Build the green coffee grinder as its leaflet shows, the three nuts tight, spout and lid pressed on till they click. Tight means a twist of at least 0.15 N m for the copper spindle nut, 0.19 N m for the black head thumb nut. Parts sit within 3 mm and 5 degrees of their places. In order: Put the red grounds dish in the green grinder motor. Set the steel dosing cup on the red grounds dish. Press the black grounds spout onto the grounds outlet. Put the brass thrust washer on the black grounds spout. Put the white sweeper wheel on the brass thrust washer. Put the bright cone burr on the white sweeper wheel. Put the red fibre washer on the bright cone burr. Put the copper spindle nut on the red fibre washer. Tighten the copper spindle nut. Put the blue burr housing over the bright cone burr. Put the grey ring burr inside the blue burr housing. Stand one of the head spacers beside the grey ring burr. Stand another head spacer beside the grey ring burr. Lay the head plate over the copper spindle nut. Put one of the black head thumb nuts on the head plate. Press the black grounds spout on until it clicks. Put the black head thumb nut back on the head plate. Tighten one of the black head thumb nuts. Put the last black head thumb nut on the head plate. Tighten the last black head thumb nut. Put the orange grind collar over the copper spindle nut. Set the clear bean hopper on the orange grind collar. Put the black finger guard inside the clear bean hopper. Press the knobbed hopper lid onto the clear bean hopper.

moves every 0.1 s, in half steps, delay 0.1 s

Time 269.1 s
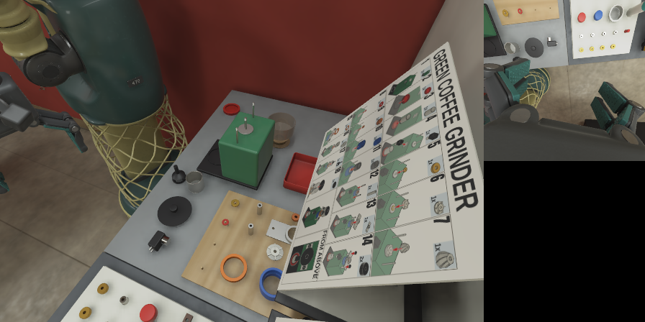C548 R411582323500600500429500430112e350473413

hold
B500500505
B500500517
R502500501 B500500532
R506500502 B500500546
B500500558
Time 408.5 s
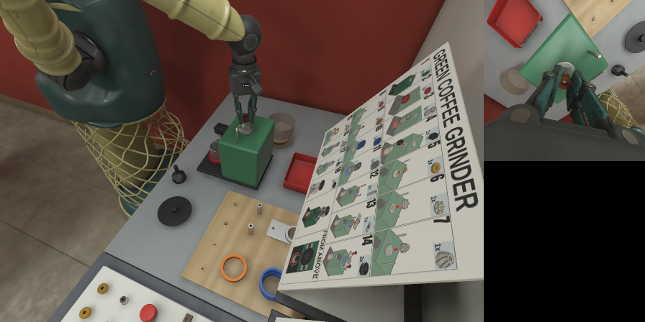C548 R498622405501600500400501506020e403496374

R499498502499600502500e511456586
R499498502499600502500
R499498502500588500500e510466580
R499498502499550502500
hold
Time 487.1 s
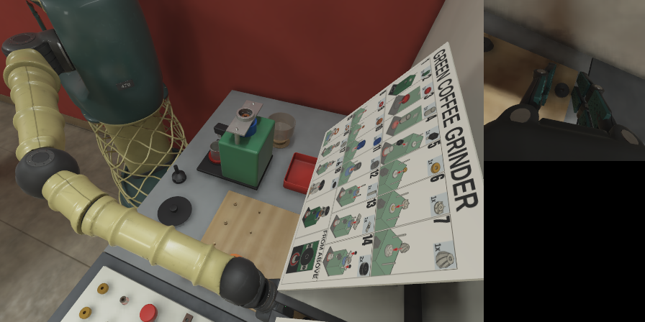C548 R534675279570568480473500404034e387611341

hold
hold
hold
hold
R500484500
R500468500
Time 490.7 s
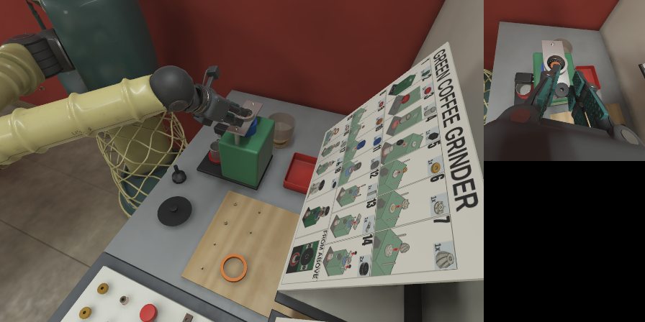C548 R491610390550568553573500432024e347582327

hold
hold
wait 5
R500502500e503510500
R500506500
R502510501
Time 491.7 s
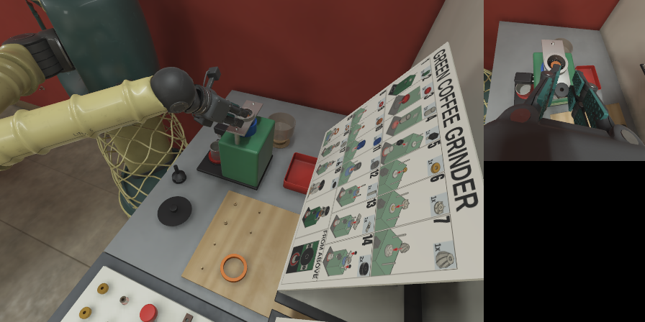C548 R491611390550569553573500432024e347584327

R502510501
R502510501
R502510501
R500510500
R500508500
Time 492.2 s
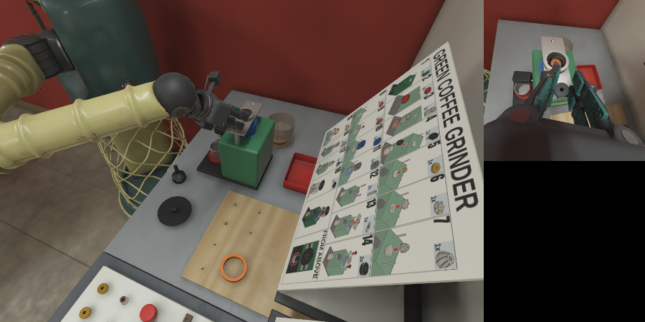C548 R492614390550568553573500432024e348585327

R500506500
R502506501
R502510501
R500500500
hold
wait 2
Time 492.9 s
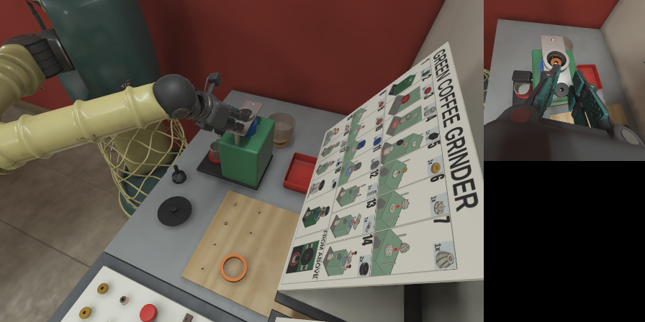C548 R491614390550568553573500432024e347585327

hold
hold
R500502503
R500504500
R500506500
R500508500
R500510500
R500500500
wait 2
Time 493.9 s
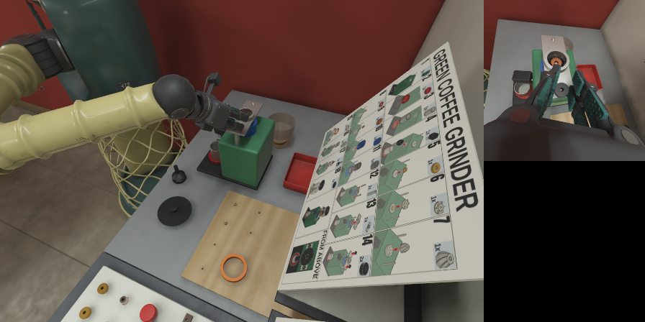C548 R491614390550568553573500432024e347584327

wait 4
R500502500
R499506502
R499508502
R500510503
R502500501
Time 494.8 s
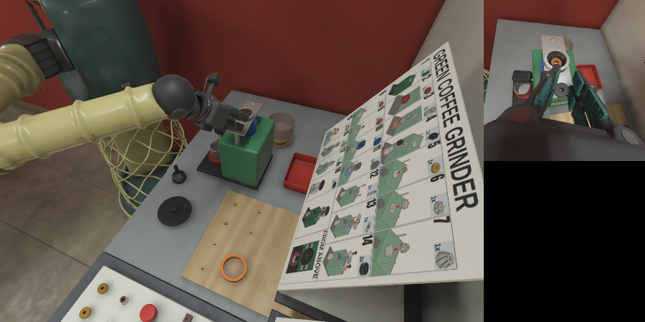C548 R491614390551568553573499431024e347584327

hold
hold
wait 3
R500500503
R499502504
hold
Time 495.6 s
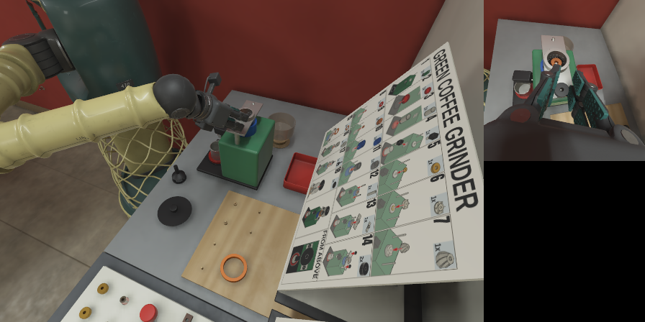C548 R491614391550568553573500432024e347584327

R499502502
hold
R498502499
R500502497
R501502496
R503502497
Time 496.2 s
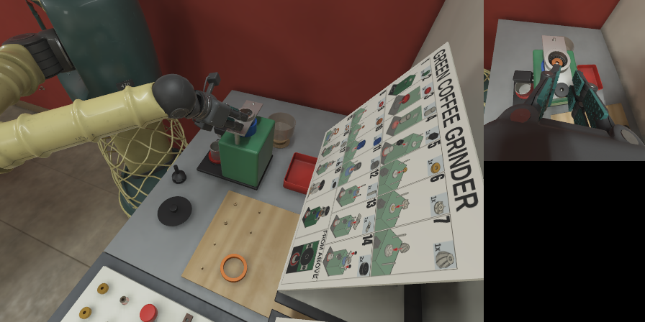C548 R491614391550568553573500432024e347584327

R506502499
hold
R503502503
hold
R500504503
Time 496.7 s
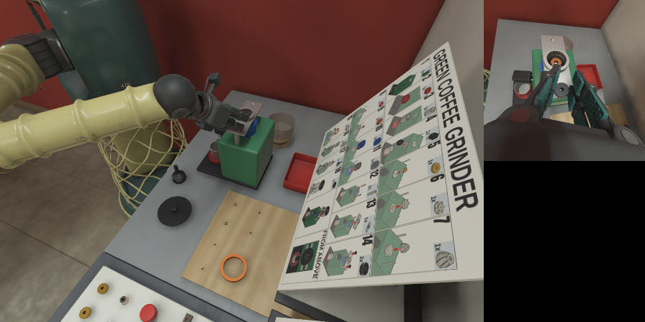C548 R491614390550568553573500432024e347584327

R499504502
R499506502
R499508502
R500510503
R500500500
hold
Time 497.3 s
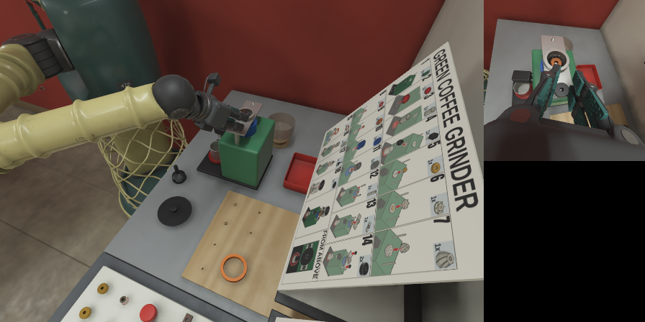C548 R491614390550568553573499432024e347584327

R502500501
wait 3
R500496503
R500494503
R500494500
hold
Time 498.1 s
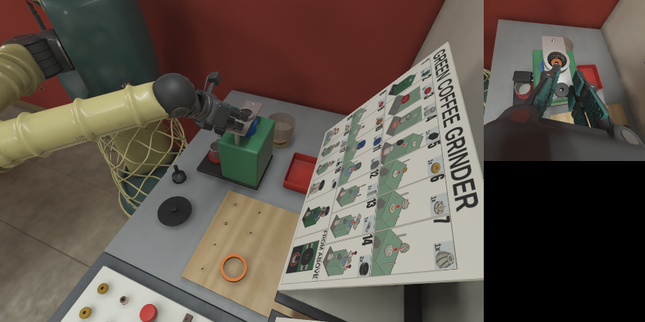C548 R491613391550569553573500432024e347583327

hold
hold
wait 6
R502500501497500503500
R502502501495500506500
R502502501495500506500
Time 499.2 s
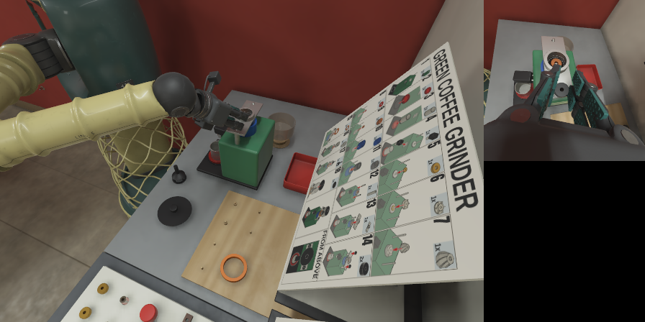C548 R491613390549570552573500432024e348581327

R500504500
R500504500
R500506500
R502506501
R502500501
